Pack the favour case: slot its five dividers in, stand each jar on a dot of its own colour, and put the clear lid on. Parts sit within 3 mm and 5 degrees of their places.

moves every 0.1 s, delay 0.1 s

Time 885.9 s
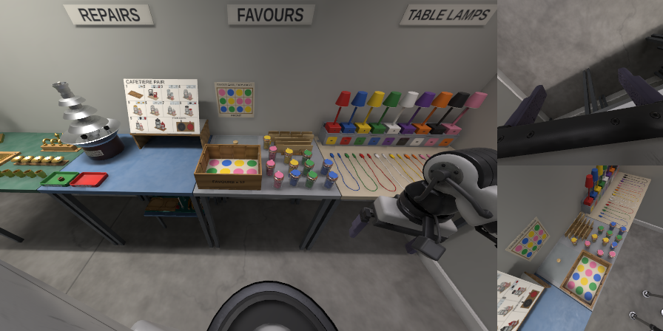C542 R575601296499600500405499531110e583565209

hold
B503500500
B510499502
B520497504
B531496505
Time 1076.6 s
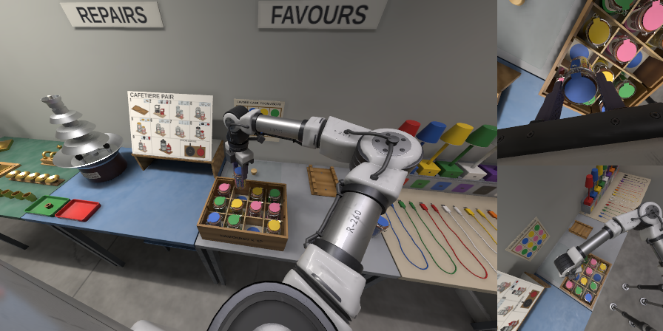C542 R488617368500600499560500420049e559550312

hold
R501510500
R501521501
R501534501
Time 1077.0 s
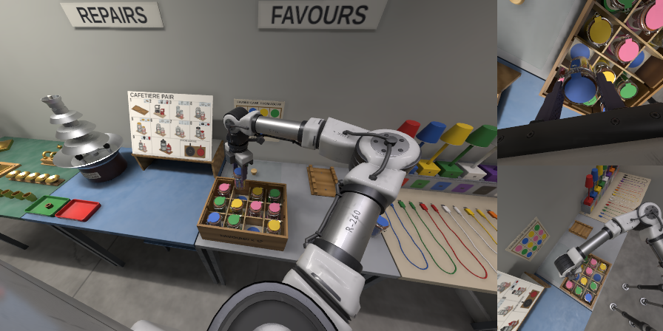C542 R488621368499600499560500420049e560552313

R500540501
R500543500
R500540500
R501532500
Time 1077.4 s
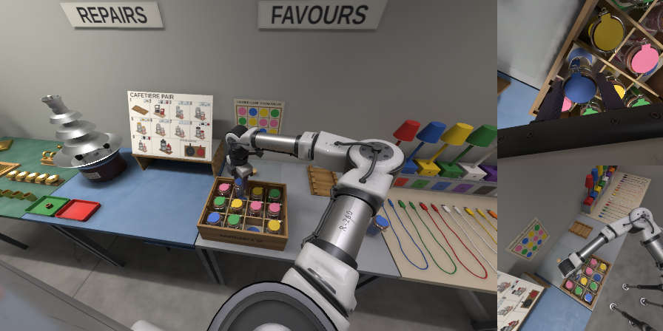C542 R488637368499600499560500420049e560559316

R500524499e500516504
R500515500
R500511500499500500510
R501505501500500500505
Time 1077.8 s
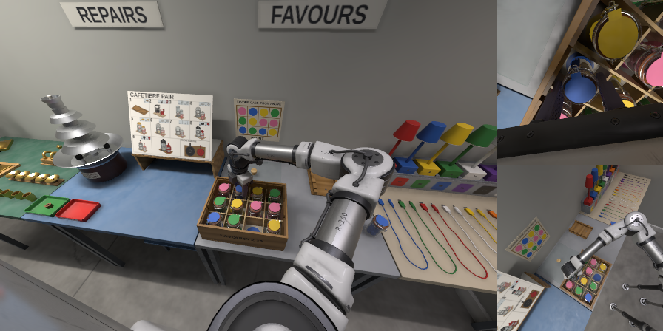C542 R488644368499600499560500420049e560564317

R500502500
hold
hold
hold
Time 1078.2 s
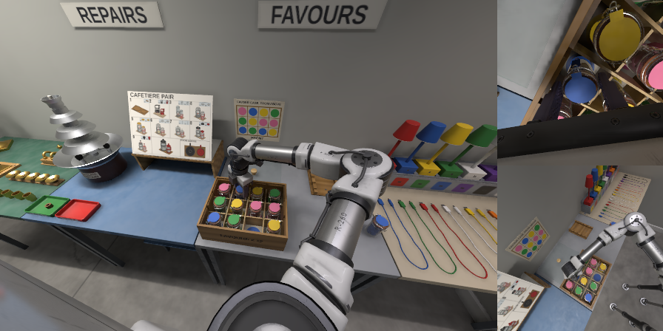C542 R488645368499600499560500420054e560564317

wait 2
R500490500
R500478499
R502465499500499500500
R508460498500498500500
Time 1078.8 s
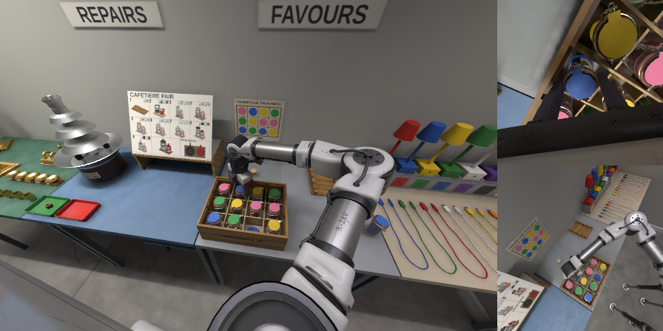C542 R488640368499600499560500420054e560560316

R524467494500496500500
R540479489500493500503
R551491486499491500500
R554498486499490500500
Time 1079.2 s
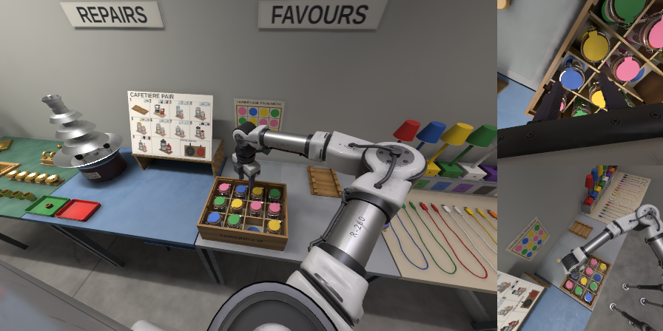C542 R499628365499600500566500425054e569555305

R554502485500490500500
R554503485500490500500
R554503485500490500500
R554502485500490500500
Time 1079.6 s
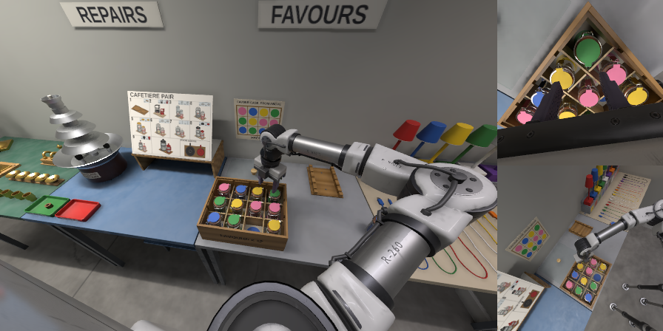C542 R521628360499600499575500434057e580556289

R554502485500490500500e520507460
R554502485500491499503e517508462
R554502485500491499500
R554502485500490499500
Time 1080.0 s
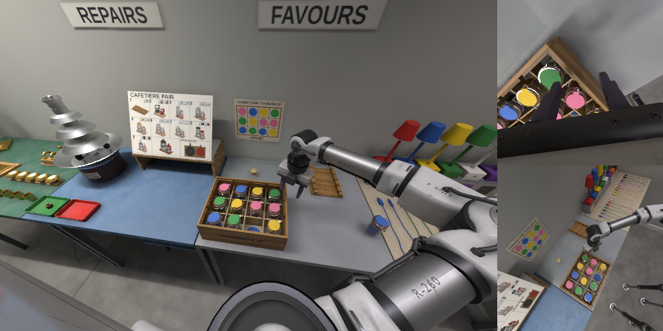C542 R542629354499600500584501445057e587559273

R554502485500490500500
R554502485500490500500
R554502485500490500500
R554502485500490500500
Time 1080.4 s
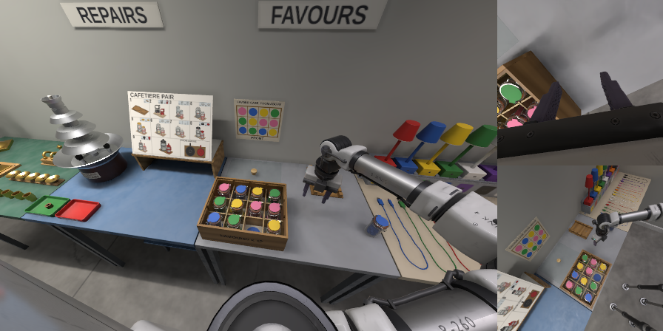C542 R564630348499600500590501457060e591561260

R554502485500490499500
R554502485500490499503
R554502485500490499500
R554502485500490500504
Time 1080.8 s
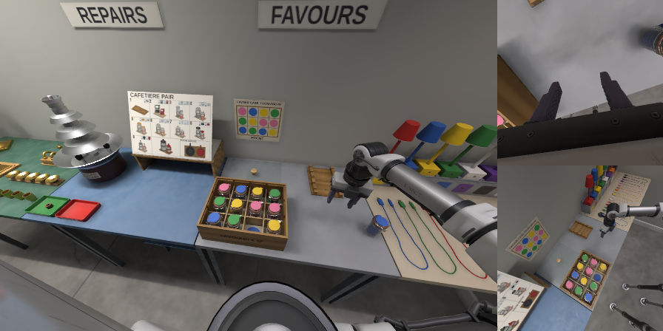C542 R586631342499600500595501470060e592564251

R554502486500490500500
R554502486500491500500
R549505486500493499500
R544508487500495499500
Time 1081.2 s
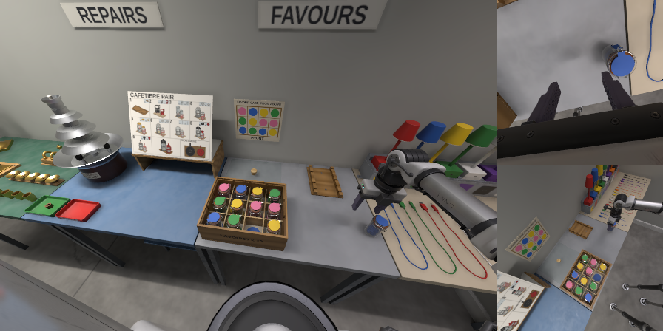C542 R607632336499600500599501483064e592566247

R534510491500496500500
R525509494500498500500
R513506497
hold
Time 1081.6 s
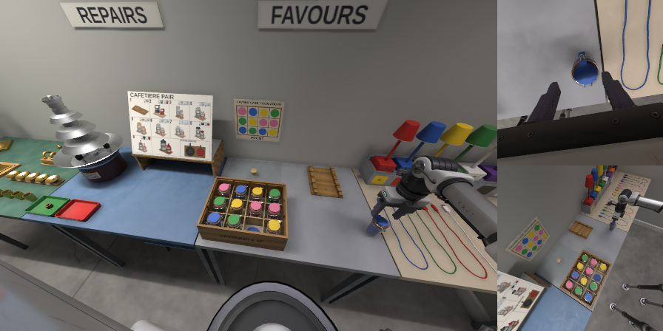C542 R620635333499600500599501487064e593569246

hold
hold
R500507500
R499514500
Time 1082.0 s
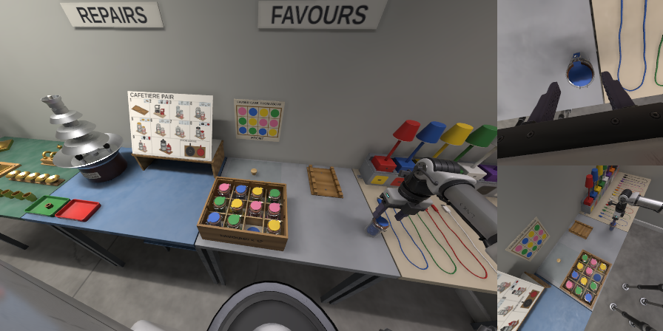C542 R620636333499600500599501487064e593569246

R499521499500501500500
R499523500
R500521500
R500516500
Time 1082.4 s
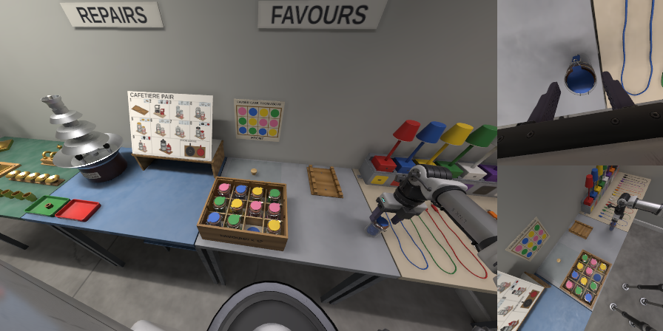C542 R620644332499600500599501486064e593574247

R500508500
hold
hold
R500500500499500500475
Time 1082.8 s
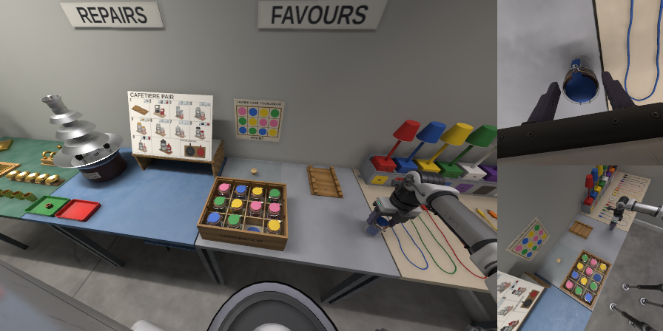C542 R620647332499600500599501486064e593575247

hold
R500501500
hold
hold
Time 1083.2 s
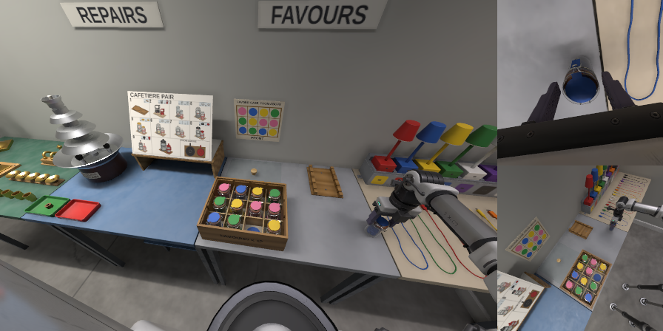C542 R620647332499600499599501486050e593575247

hold
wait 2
R500489500
R500477500
R500462500
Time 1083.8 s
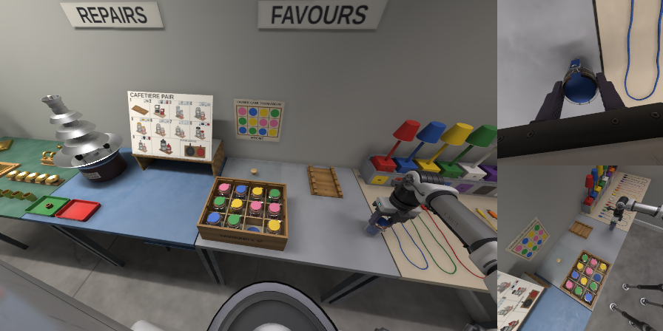C542 R620645332499600499599501486049e593572247

R499454500
R496447500e497477498
R490446500500502500500
R475454500500505500500
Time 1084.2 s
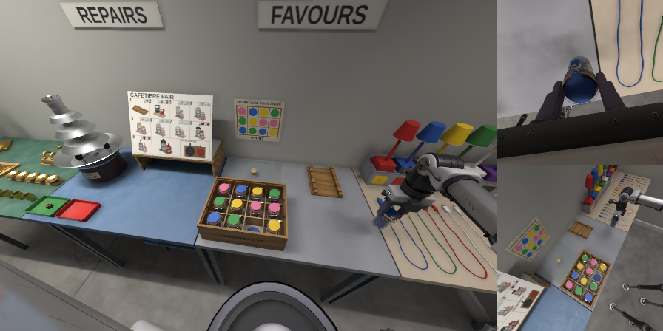C542 R619626332499600500599500486049e592563246

R461466499500508500500
R449482499500510500500
R444493498500512501500
R442499499500512501500
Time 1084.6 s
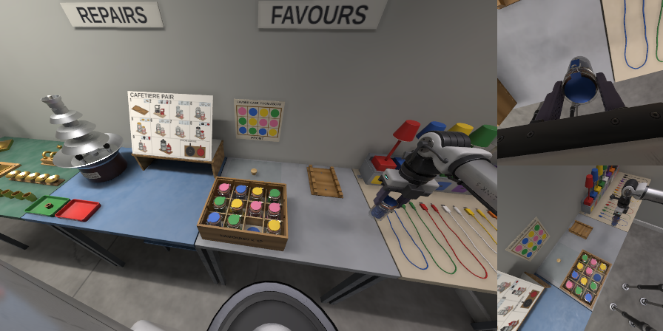C542 R603614332500600500597500475049e590556242

R441500499499512501500
R441500499500512500500
R441501499500512500500
R442501498500512500500
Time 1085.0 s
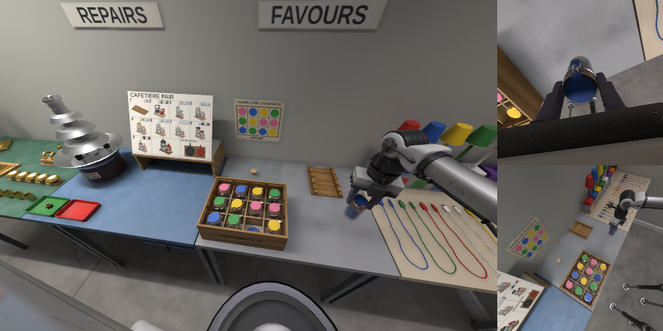C542 R580614331500600500591500459049e588551241

R442500498500512501500e498493511
R441500499500512501500e502504515
R441500499500512501500e503507520
R442501499500512501500e499497524
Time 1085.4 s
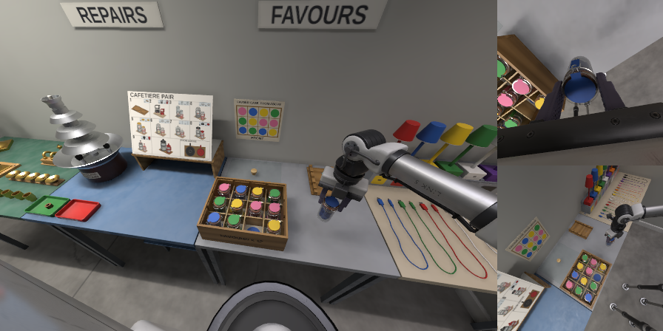C542 R556614331500600500583500444049e589550247

R442500499500512501500e498497528
R442500499500512500500e499504534
R442500499500511500500e496501538
R442500499500512500500e492494540
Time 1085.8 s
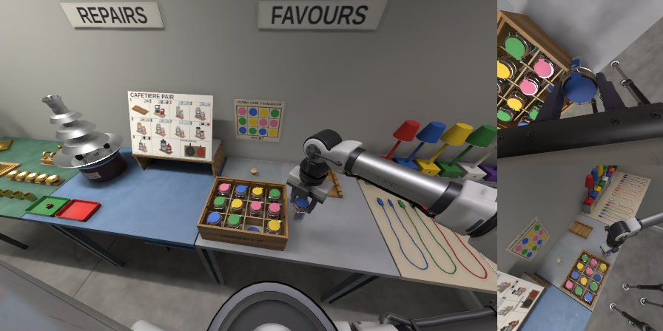C542 R533614330500600499573500431049e587550260

R442500498500512501500e491501545
R446501498500510501500e490504545
R451503499500507501500e486499542
R462505499500504500500e485495534
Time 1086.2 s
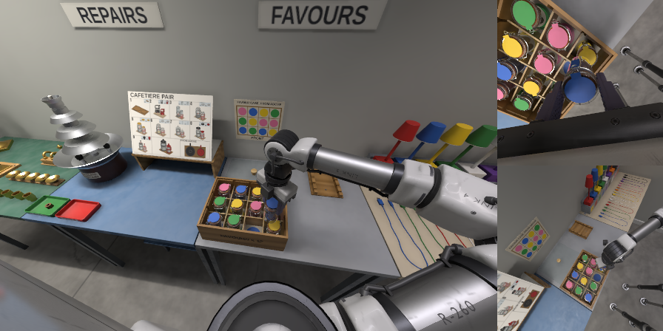C542 R511615329499600499562500422049e583549277

R472505499500502500500
R485503500
hold
hold
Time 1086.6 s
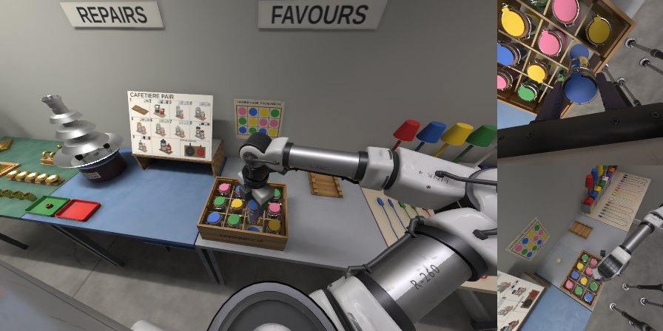C542 R501616329499600499560500420049e579548284

hold
R500510501
R501522501
R501534500
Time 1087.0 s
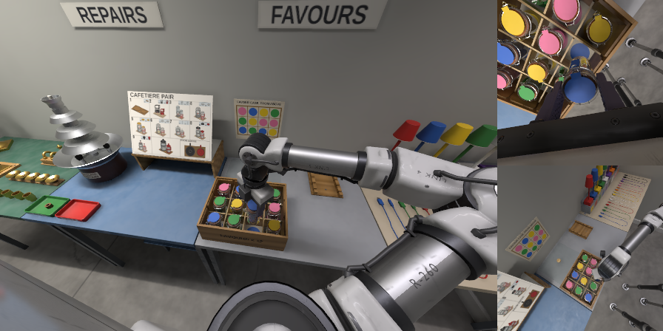C542 R501619329499600499560500420049e580550286

R501540500
R500542500
R500540500
R500532500
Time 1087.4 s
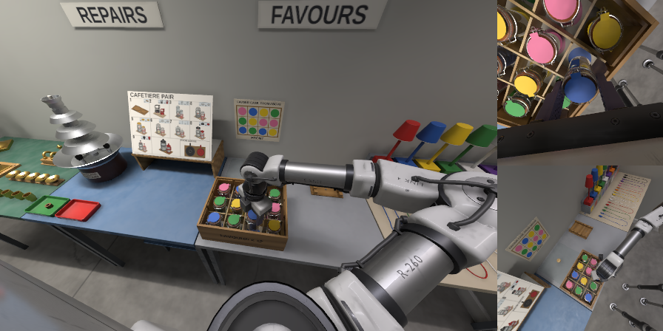C542 R501635329499600499560500420049e580556289

R500523500
R500515500
R500510500500500500510
R500506500500500500505
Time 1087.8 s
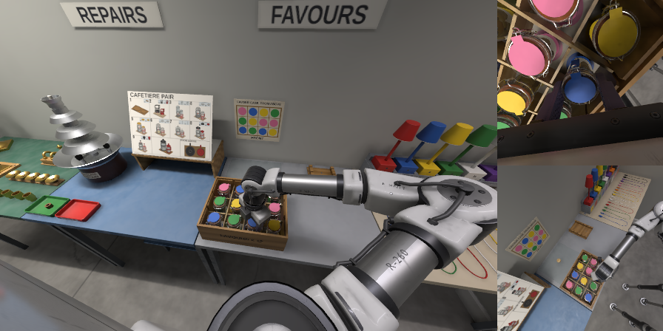C542 R501644329499600499560500420049e580560291

hold
hold
hold
hold
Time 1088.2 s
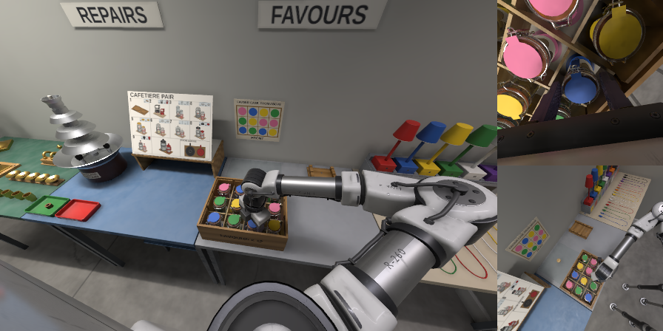C542 R501645329499600499560500420054e580560292

hold
hold
R500489500
R500476501
R501462505
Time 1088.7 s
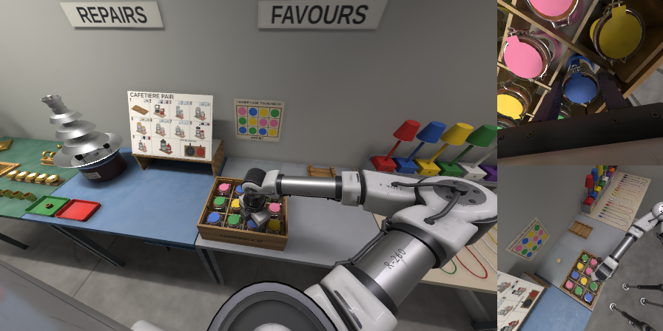C542 R501642329499600499560500420054e580558290

R501458512e499484494
R501467529
R502482546
R502495558
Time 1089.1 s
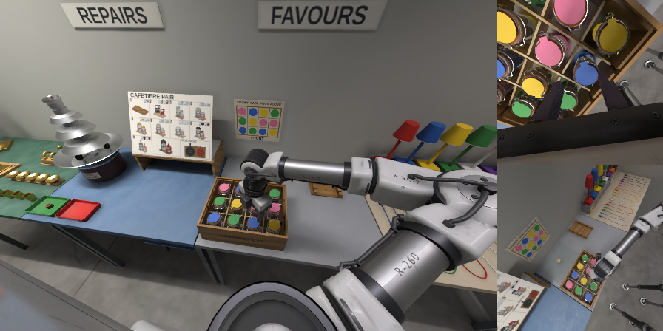C542 R501629337499600499560500420054e578554292

R503501560500501500500
R503502560
R503502560501500500497
R503502560
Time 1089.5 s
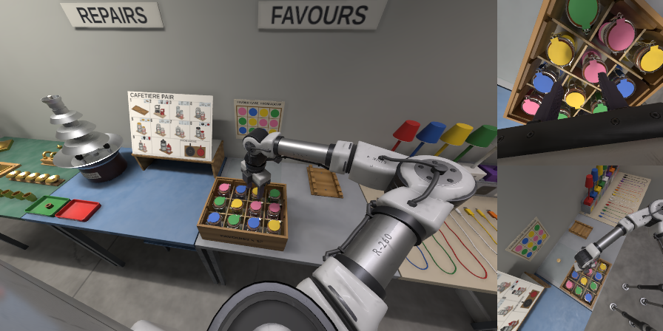C542 R502628360499600499559500420054e570557304

R503503560
R503503560
R503503561
R503505560
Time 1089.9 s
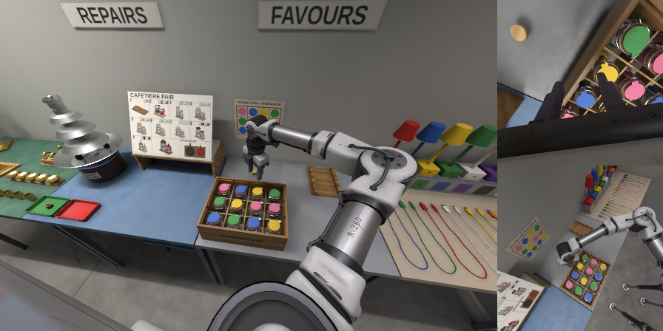C542 R504629384499600499560500420051e559561316

R503508559501501499500
R503516553
R502522546
R502523534
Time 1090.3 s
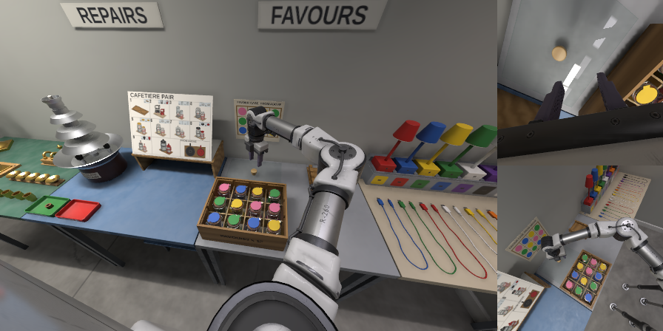C542 R505633406499600499559499419051e545568328

R501519524
R501511512
hold
hold
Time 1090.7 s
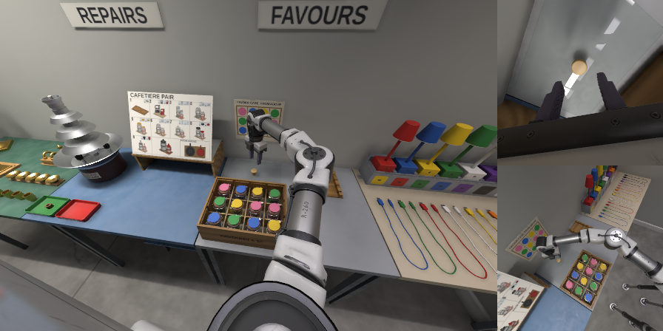C542 R505640414500600499559500419051e539572331

hold
R499510500
R498521500500499500500
R497533499
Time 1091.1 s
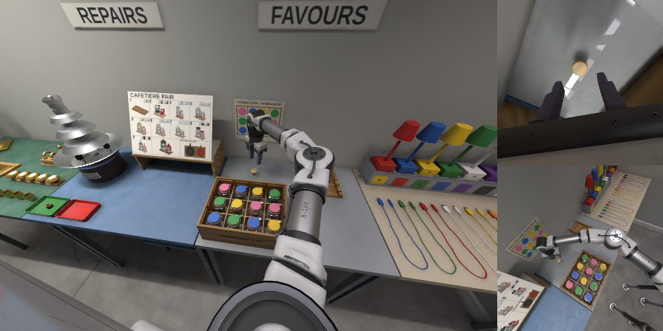C542 R505642414500600500559500419051e539574331

R497537500
R498536499
R499531500
R500525500
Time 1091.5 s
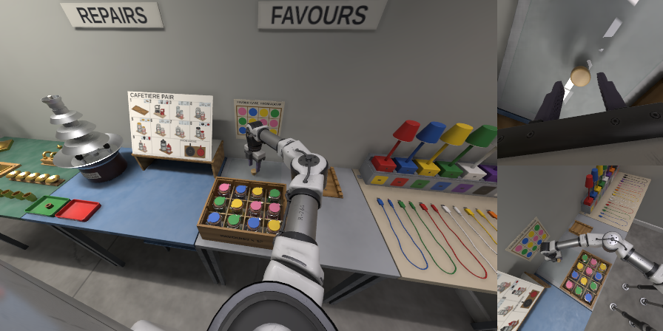C542 R504656414500600499560500420051e537581332

R500520500
R500512500
hold
hold
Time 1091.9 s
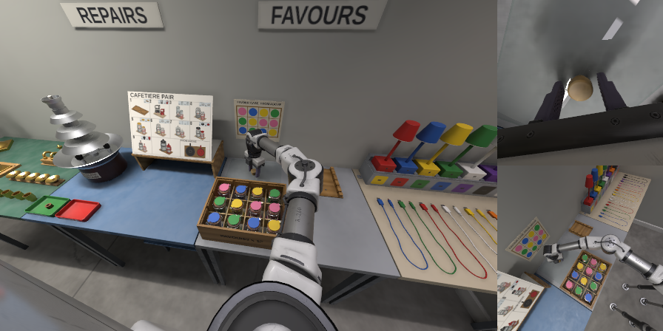C542 R504663414500600500560500420051e536584332

R500500500500499500460
R500500500500500500460
R500500500500500500460
hold
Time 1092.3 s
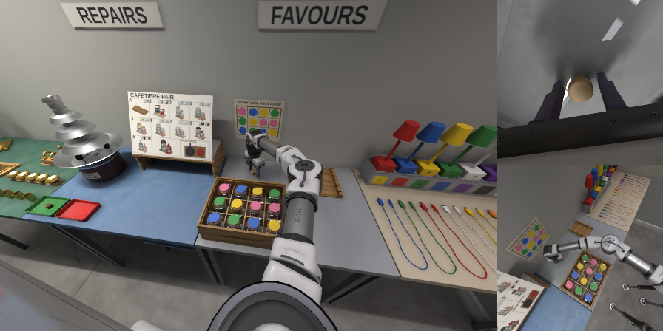C542 R504663414500600500560500420051e536584332

hold
R500500500500500500462
hold
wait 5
R500491500
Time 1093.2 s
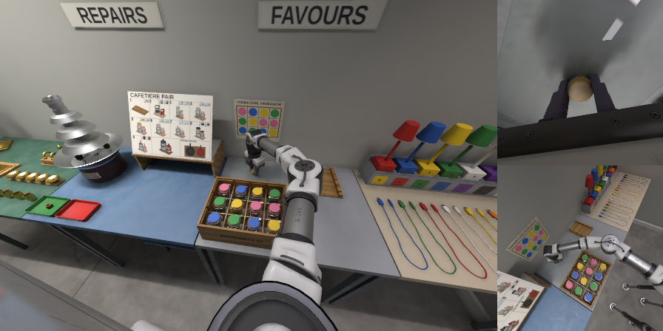C542 R504663414500600500560500420033e536584332

R500479500
R500463500
R500452500
R500445500
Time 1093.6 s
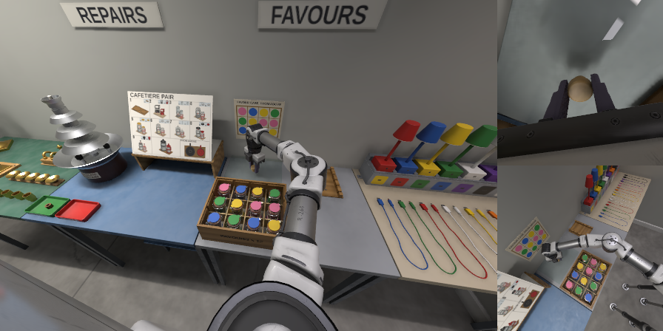C542 R504651414500600500560500420033e538577331

R500442498
R498443491
R497448481
R495466465499500500500e528478481
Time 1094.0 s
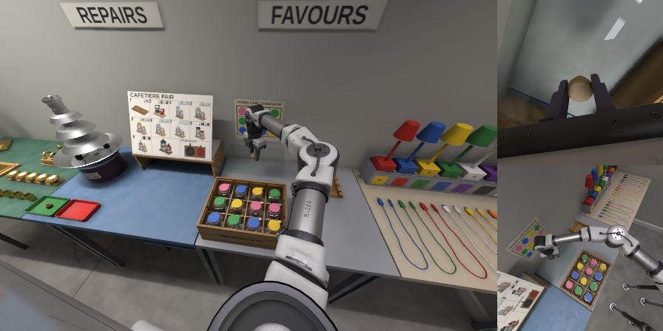C542 R503629411500600500560500420033e542565329

R494485450e536486477
R492498441498500499500
R492501440
R491501439
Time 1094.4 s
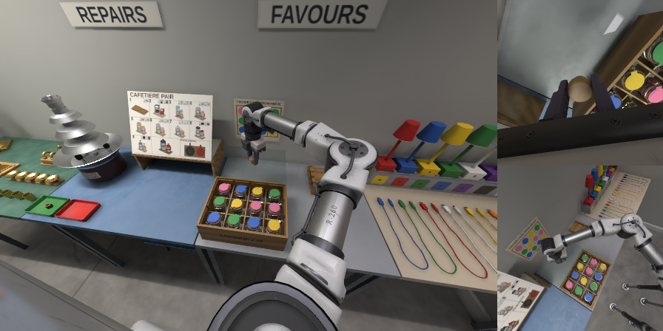C542 R500625390501600499560498420033e556559319

R492502439498500500500
R492501440
R492502441498500500500
R492504444498500500500
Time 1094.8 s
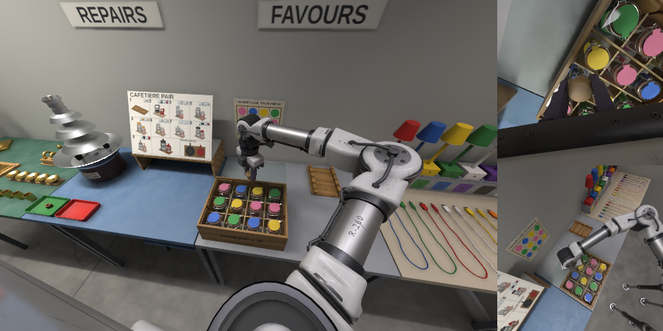C542 R497625366501600497560497420033e565555309

R492508449
R494510461
R496510473
R498507486
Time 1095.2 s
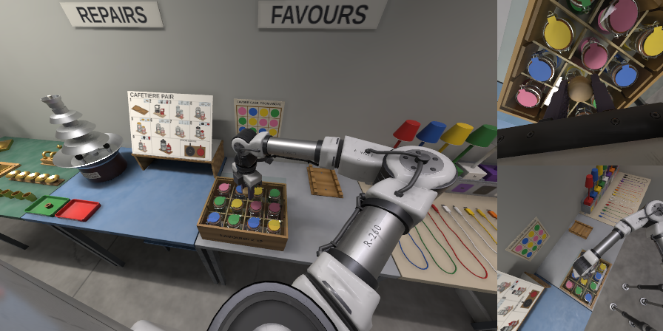C542 R495629349501600496560496420033e570554304

hold
hold
hold
hold
R499502500
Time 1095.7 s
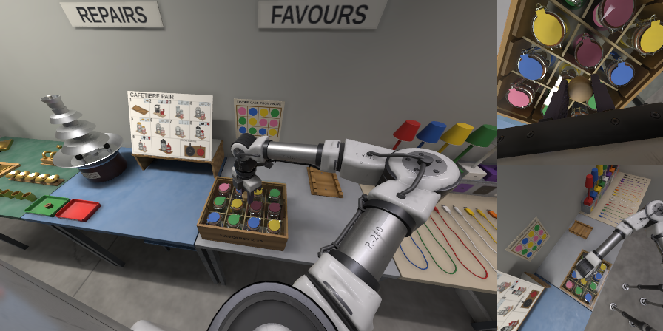C542 R495630348501600496560496420033e570554303

R499506500500500499500
R499508500
R500508500
R499505501
